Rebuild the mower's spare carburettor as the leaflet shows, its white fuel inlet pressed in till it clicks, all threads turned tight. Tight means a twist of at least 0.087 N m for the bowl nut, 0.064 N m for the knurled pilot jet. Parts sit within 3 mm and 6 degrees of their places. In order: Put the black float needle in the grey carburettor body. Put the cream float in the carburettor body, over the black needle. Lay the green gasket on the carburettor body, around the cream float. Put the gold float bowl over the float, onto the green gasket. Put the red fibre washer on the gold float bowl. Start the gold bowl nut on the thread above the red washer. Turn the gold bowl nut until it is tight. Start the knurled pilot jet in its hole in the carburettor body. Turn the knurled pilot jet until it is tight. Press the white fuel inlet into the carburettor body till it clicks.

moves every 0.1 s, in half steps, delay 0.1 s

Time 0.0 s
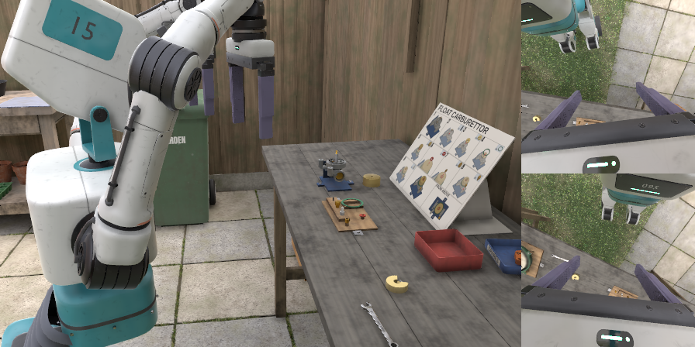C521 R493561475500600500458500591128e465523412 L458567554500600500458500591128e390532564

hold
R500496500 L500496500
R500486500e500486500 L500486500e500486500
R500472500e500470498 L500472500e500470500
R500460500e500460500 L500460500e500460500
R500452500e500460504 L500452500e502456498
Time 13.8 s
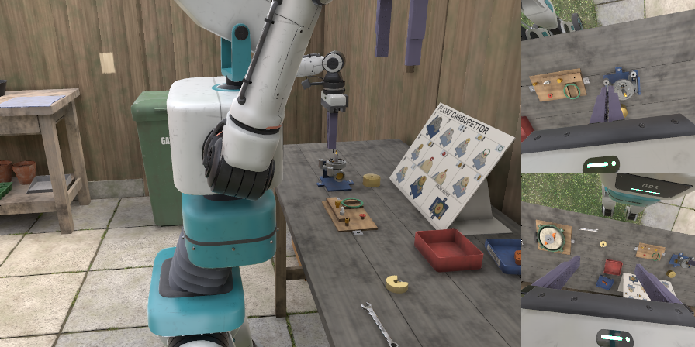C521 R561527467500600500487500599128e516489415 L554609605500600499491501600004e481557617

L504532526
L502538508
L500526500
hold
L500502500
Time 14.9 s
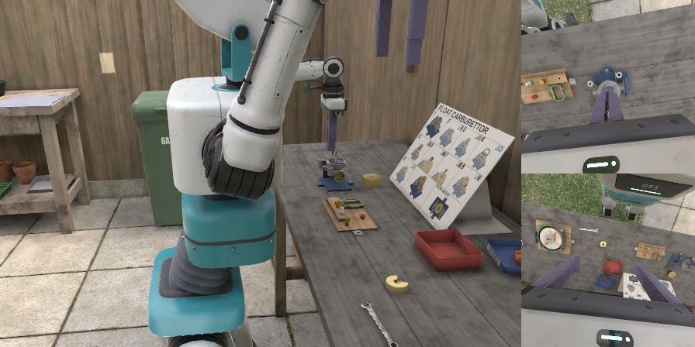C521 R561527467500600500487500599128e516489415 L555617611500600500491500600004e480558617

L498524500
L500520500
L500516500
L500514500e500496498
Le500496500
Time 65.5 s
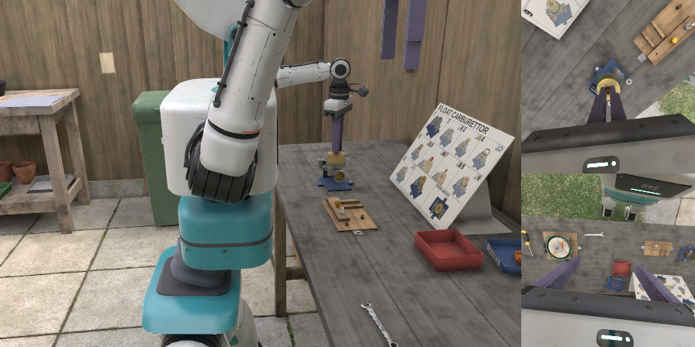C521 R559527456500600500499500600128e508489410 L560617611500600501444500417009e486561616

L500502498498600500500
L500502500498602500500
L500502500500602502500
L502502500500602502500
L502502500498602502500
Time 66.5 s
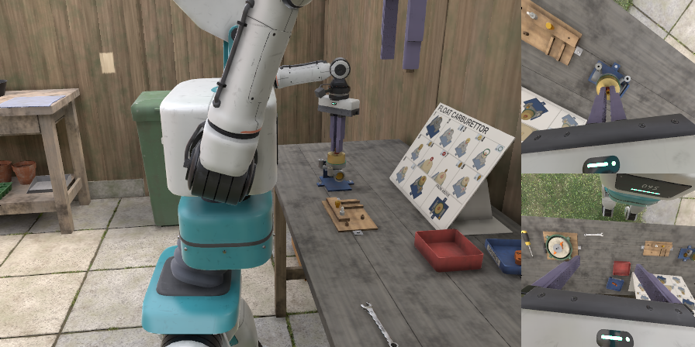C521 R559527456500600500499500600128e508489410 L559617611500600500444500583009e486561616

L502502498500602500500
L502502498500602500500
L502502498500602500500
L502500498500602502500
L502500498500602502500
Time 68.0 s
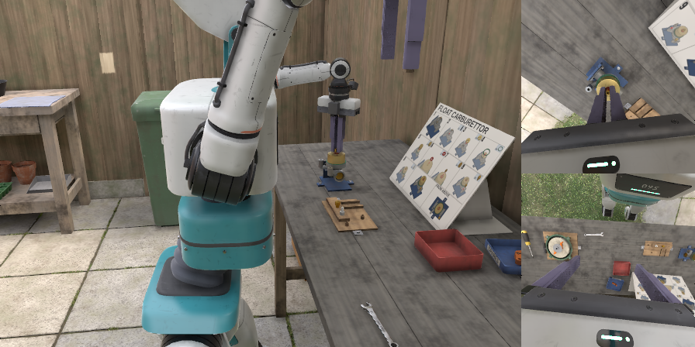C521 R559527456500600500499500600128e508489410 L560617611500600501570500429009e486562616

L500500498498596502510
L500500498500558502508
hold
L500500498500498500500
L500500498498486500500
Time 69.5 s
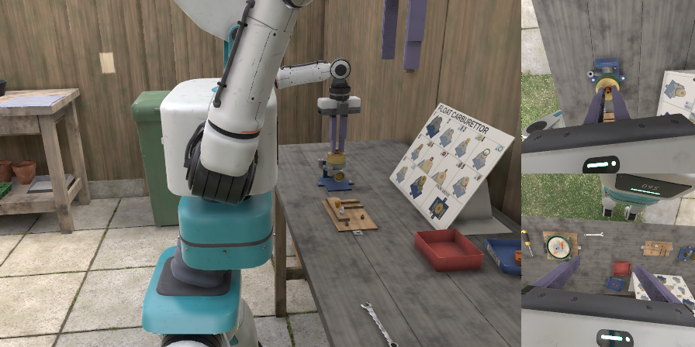C521 R559527456500600500499500600128e508489410 L560617611500600500592500539017e486562616

L500500500502392500500
L500500500502390500500
L500500500500390500500
L500500500500392500500
L500500500500392500500
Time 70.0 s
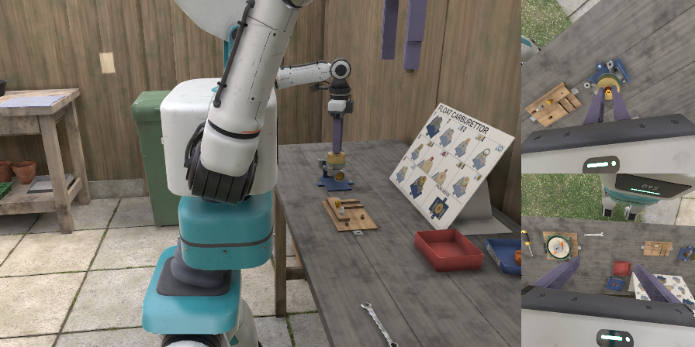C521 R559527456500600500499500600128e508489410 L560617611500600500512500599017e486562616

L500500500500392500500
L500500500500392498500e498494500
L500500500500390498500
L500500500500390500500
L500500500500392500500
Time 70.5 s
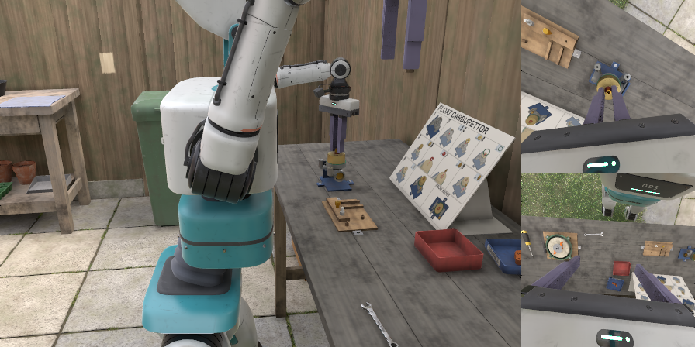C521 R559527456500600500499500600128e507489410 L560617611500600500420500560017e486561616

L500500500500392500500
L500500500500392500500
L500500500500390500500
L500500500500394500483
L500500500500418500500
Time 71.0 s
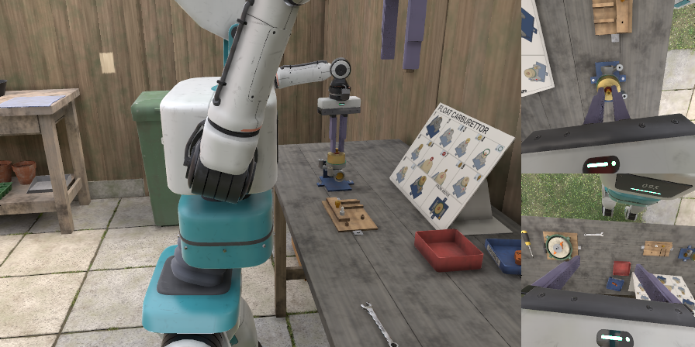C521 R559527456500600500499500600128e507489410 L560617611499600500408500461017e486561616

L500500500500446500500
L500500500500474498500
L500500500500492500500
hold
hold
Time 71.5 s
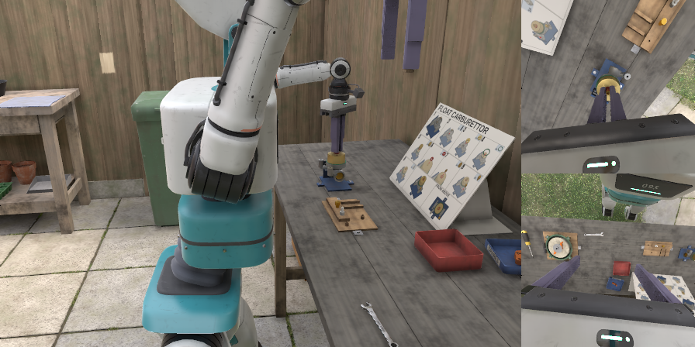C521 R559527456500600500499500600128e507489410 L560617611499600500427500432009e486561616

hold
hold
L500500500500546500500
L500500500500590500500
L500500500500602500500
L500500500500604500500
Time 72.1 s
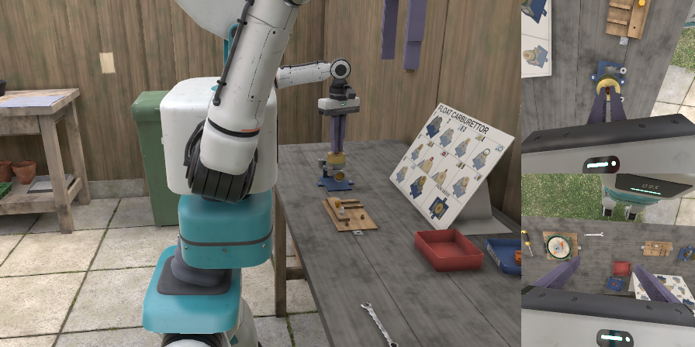C521 R559527456500600500499500600128e507489410 L560617611500600500402500479009e486561616

L502500500500604500500
L502500500500604500500
L502500500500606500500
L502500500500606500500
L502500500500604500500
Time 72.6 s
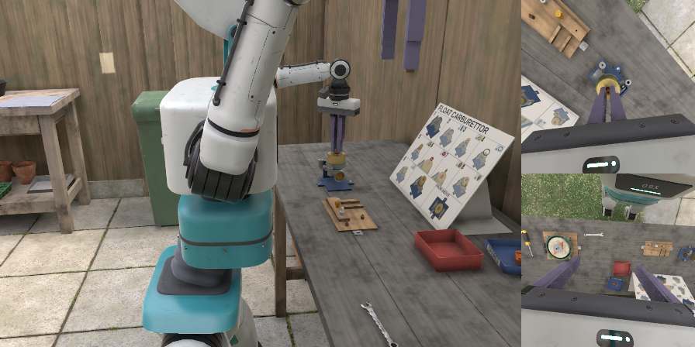C521 R559527456500600500499500600128e507489410 L559617611500600501430499572009e486561616

L502500500500604500500
L502500500500604500500
L504500500500604500500
L504500498500606500500
L504500498500606500500
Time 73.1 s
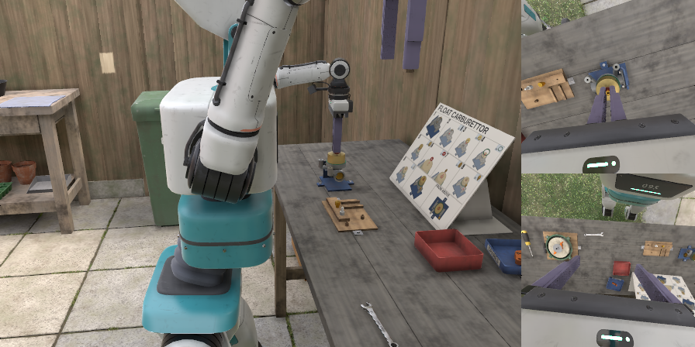C521 R559527456500600500499500600128e507489410 L559617611500600501523500597009e485561616

L504500498500604500500
L504500498500604500500
L502500498500606500500
L502500496500606500500
L502500496500604502500
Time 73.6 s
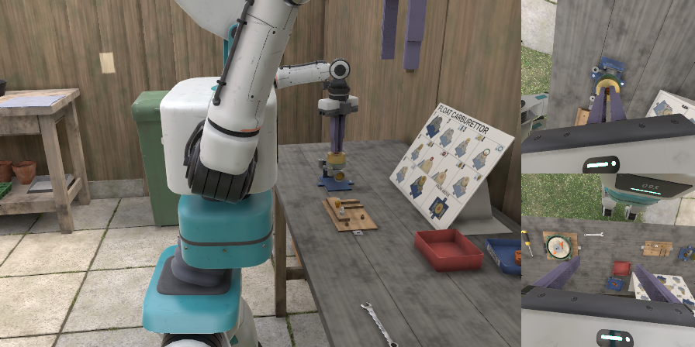C521 R559527456500600500499500600128e507489410 L560617611500600501595500532009e486561616

L502500496498604502500
L502500496498606500500
L502500496498606500500
L502500496498604500500
L500500496498604500500
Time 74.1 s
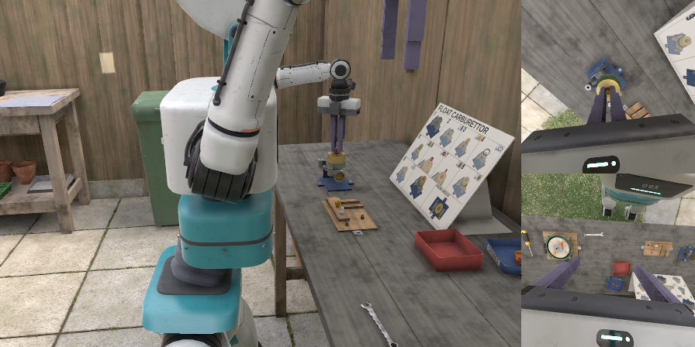C521 R559527456500600500499500600128e507489410 L560617611500600501578501438009e486562616

L500500496498606500500
L500500496498598502510
L500500498498558502508
hold
L500500498500500500500
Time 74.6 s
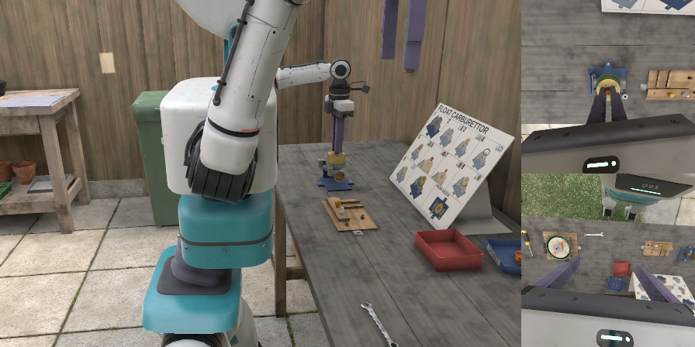C521 R559527456500600500499500600128e507489410 L560617611500600500523500403018e486562616

L500500500500486500500
L500500500500448500500
L500500500500410500500
L500500500500396500500
L500500500500392500500
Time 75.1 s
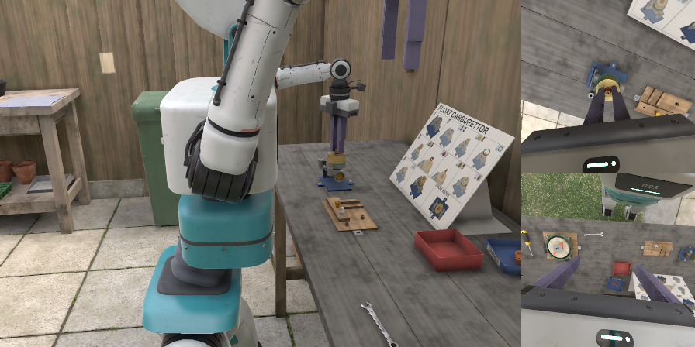C521 R559527456500600500499500600128e507489410 L560617611500600500573500431017e486562616

L500500500500390500500
L500500500500392500500
L500500500502392500500
L500500500502390500500
L500500500500390500500
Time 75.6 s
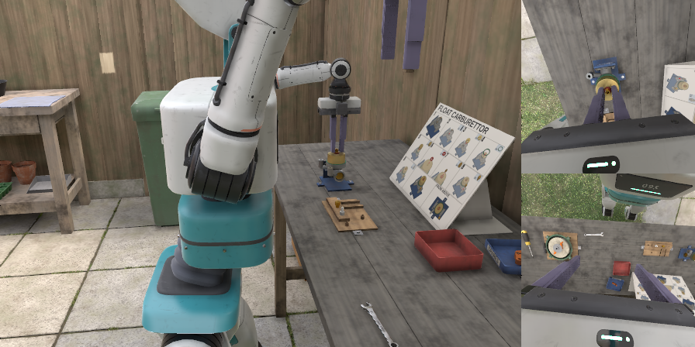C521 R559527456500600500499500600128e507489410 L560617611500600501596500529017e486562616

L498500500500392500500
L498500500500392500500
L500500500500392500500
L500500500500392500500
L500500500500390500500
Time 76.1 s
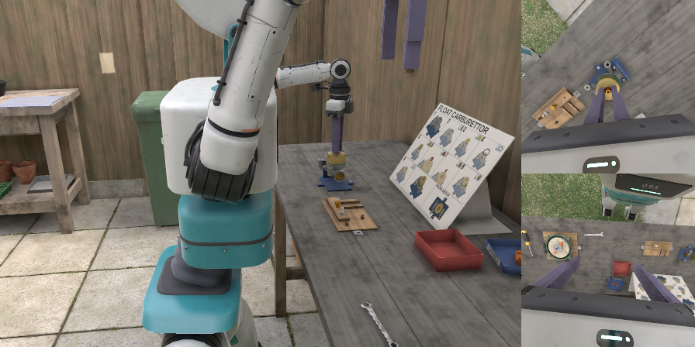C521 R559527456500600500499500600128e507489410 L560617611500600500523500597017e486562616

L500500500502390500500
L500500500502392500500
L500500498500392500500
L500500500500390498500
L500500500500390500500
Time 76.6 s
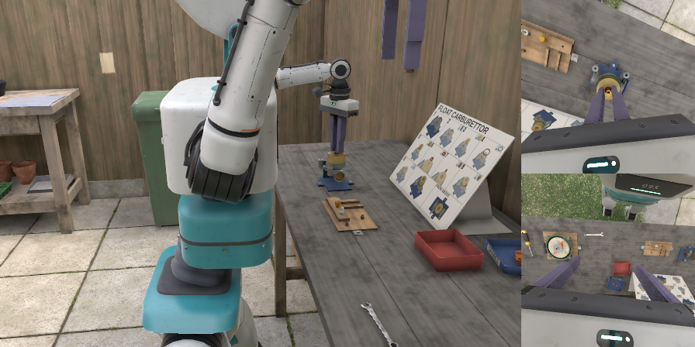C521 R559527456500600500499500600128e507489410 L560617611500600501427499568017e486562616

L500500500500392500500
L500500500500392500500
L500500500500392498500
L500500500500392498500
L500500500500396500483
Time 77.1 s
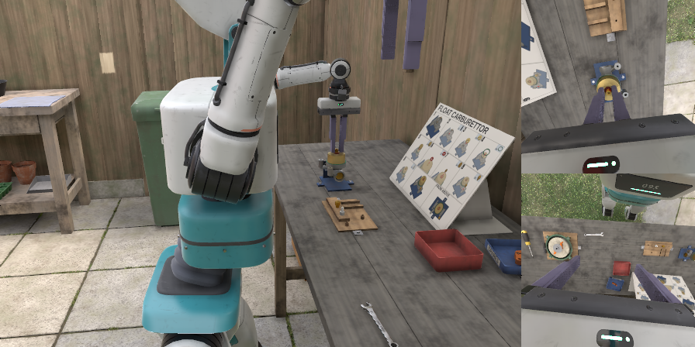C521 R559527456500600500499500600128e507489410 L560617611500600500404500471017e486562616

L500500500500418500500
L500500500500444500500
L500500500500472500500
hold
hold
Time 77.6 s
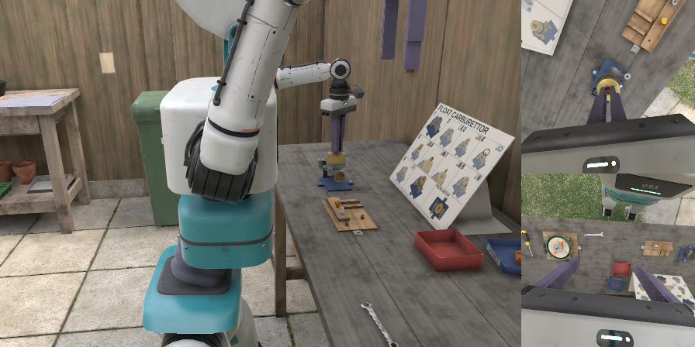C521 R559527456500600500499500600128e507489410 L560617611500600500427500432009e486562616

hold
L500500500500500500500
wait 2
L500500500500544500500
L500500500500590500500
L500500500500604500500
L500500500500604500500
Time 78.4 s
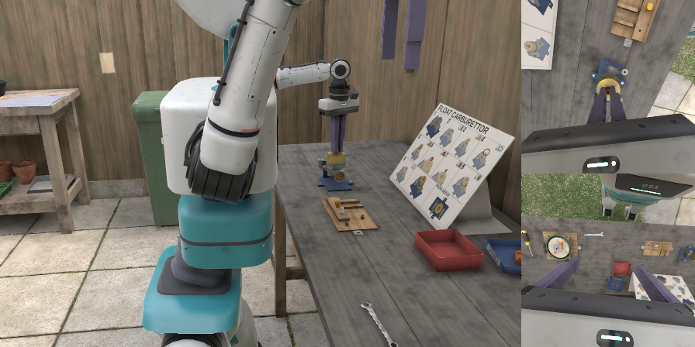C521 R559527456500600500499500600128e507489410 L560617611500600501405500470009e486562616

L502500500500604502500
L502500500500604502500
L502500500498604500500
L502500500500606500500
L502500500500606500500
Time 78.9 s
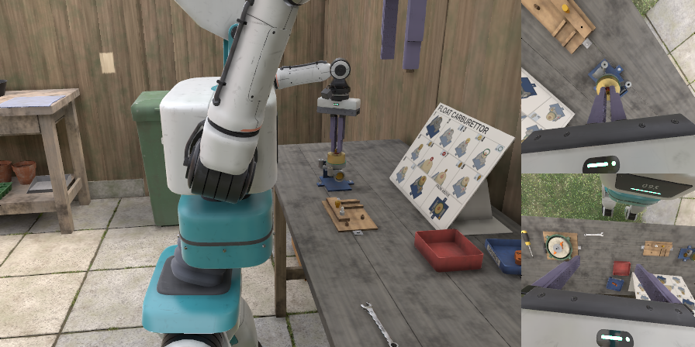C521 R559527456500600500499500600128e507489410 L560617611500600500423500564009e486562616

L502500500500604500500
L502500500500604500500
L502500498500604500500
L502500498500604500500
L502500498500606500500
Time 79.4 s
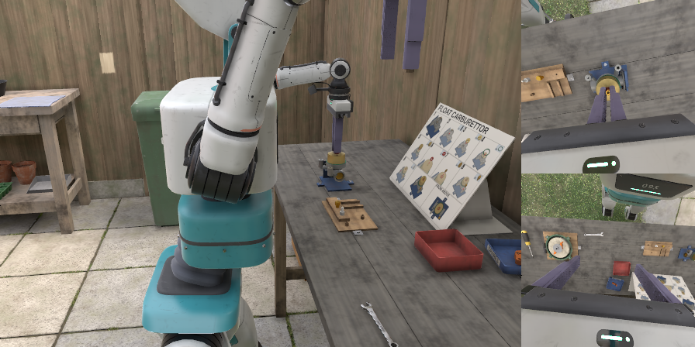C521 R559527456500600500499500600128e507489410 L559617611500600501513499599009e486562616

L502500498498606500500
L502500498498604500500
L502500498500604500500
L502500498500606500500
L502500498500606500500
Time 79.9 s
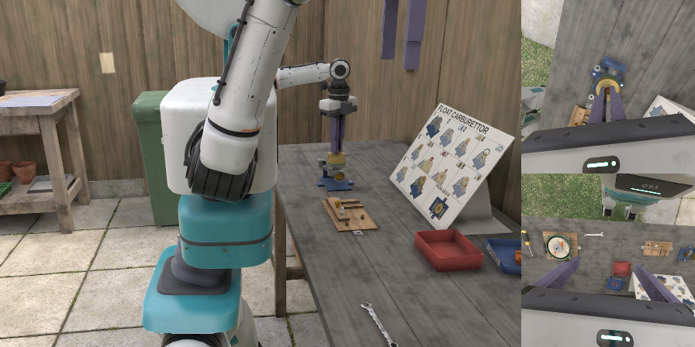C521 R559527456500600500499500600128e507489410 L560617611500600501591500542009e486562616

L502500496500604500500
L502500496500604500500
L502500496498606502500
L500500498498606502500
L500500498500604500500
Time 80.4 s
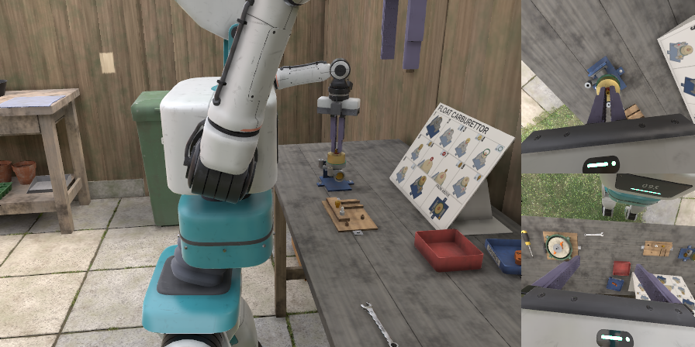C521 R559527456500600500499500600128e507489410 L560617611499600501584501445009e486562616

L500500498500604500500
L500500498498598500510
L500500498500560500508
hold
L500500498500498502500
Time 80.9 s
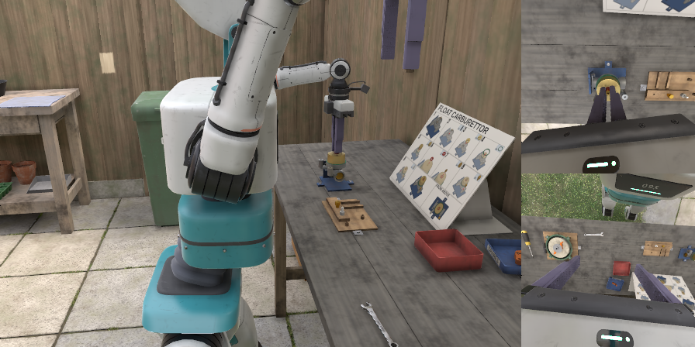C521 R559527456500600500499500600128e507489410 L560617611500600501522501403017e486562616

L500500500500486502500
L500500500500452500500
L500500500500414498500
L500500500500398500500
L500500500500398500500
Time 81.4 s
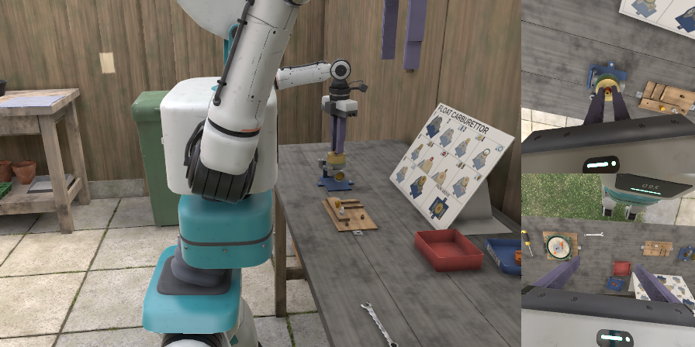C521 R559527456500600500499500600128e507489410 L560617611500600501564500423017e486562616

L500502500500398500500
L500500500500396500500
L500498500500396500500
L500500500502396500500
L500500502502396500500
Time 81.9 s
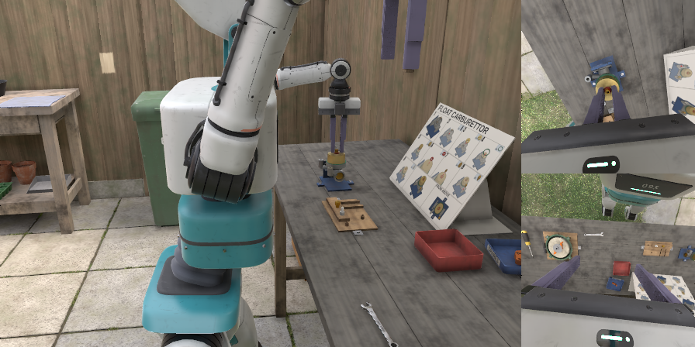C521 R559527456500600500499500600128e507489410 L560617611500600500599500511017e486563616

L500500500500398500500
L498500500500398500500
L498500500500396500500
L500500500500396500500
L502500500500396500500
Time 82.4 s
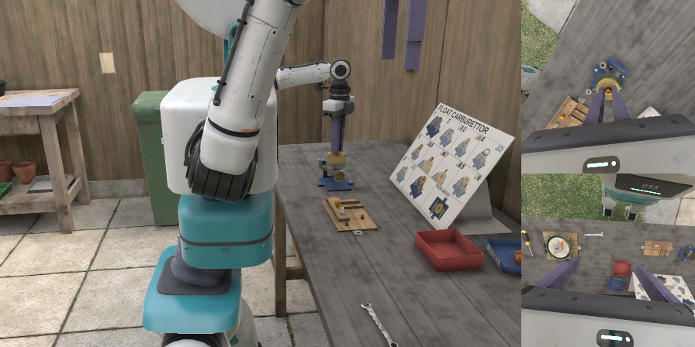C521 R559527456500600500499500600128e507489410 L560617611500600500544500590017e486562616

L500500500500396500500
L500500500500398500500
L500500500500398500500
L500500500500396500500
L500500500502396500500
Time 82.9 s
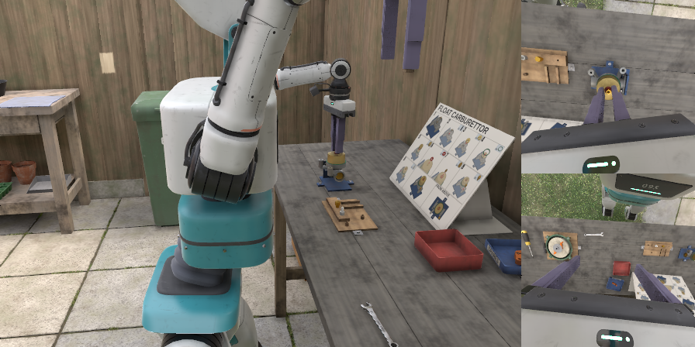C521 R559527456500600500499500600128e507489410 L560617611500600500449500586017e486563616

L500500500502402500483
L500502500500422500500
L500500500500446500500
L500500500500472498500
hold
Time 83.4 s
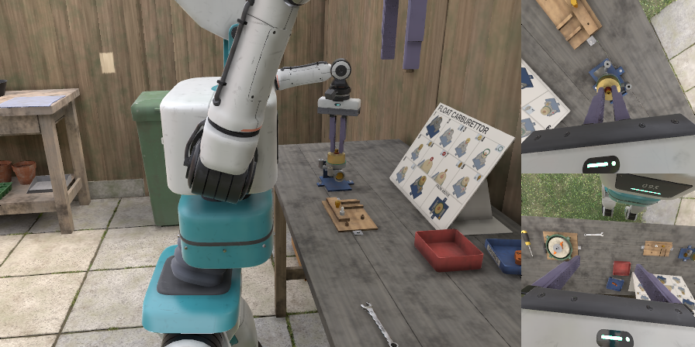C521 R559527456500600500499500600128e507489410 L560617611499600501405499531009e486562616

L502500500500500500500
hold
hold
hold
L502500500500546500500
